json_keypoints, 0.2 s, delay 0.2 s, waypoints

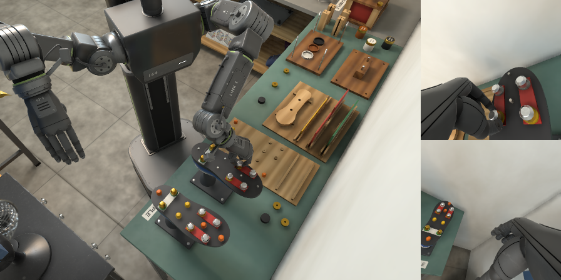R 434 -369 476, 0 0 -100, 100 0 0, 81, tips 13 -10 103, 18 89 104, 3 90 105, -11 90 102, -24 88 86. L 555 12 199, 0 1 -100, -61 -79 0, 6, tips 12 -26 104, 13 -52 106, 6 -37 62, -8 -34 55, -18 -33 50. Base. Camera 891 -315 1015, -47 30 -83, 52 85 2
{"right": {"points": [434.6, -369.5, 595.5, 384.0, -369.2, 475.7, 484.6, -369.2, 475.4], "thumb": [12.5, -10.4, 103.3], "index": [17.8, 89.0, 104.3], "middle": [3.3, 89.6, 105.3], "ring": [-10.6, 89.9, 102.2], "little": [-23.7, 87.8, 85.8]}, "left": {"points": [555.5, 11.1, 319.3, 547.1, 1.5, 199.3, 563.0, 22.1, 199.4], "thumb": [12.4, -25.9, 104.5], "index": [12.8, -52.3, 105.7], "middle": [5.5, -36.7, 61.9], "ring": [-8.4, -33.9, 55.0], "little": [-17.9, -32.8, 49.6]}, "base": [0.0, 0.0, 0.000]}

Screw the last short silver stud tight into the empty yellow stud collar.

{"right": {"points": [433.6, -368.4, 596.1, 383.2, -368.3, 476.1, 483.8, -368.3, 476.0]}, "left": {"points": [554.2, 10.8, 320.0, 543.9, 11.3, 200.0, 563.9, 10.5, 199.9], "thumb": [13.5, -40.0, 100.6], "index": [15.0, -39.3, 101.2], "middle": [5.6, -36.8, 56.7], "ring": [-8.4, -33.8, 50.8], "little": [-16.8, -32.8, 46.1]}, "base": [-0.2, 0.2, 0.000]}
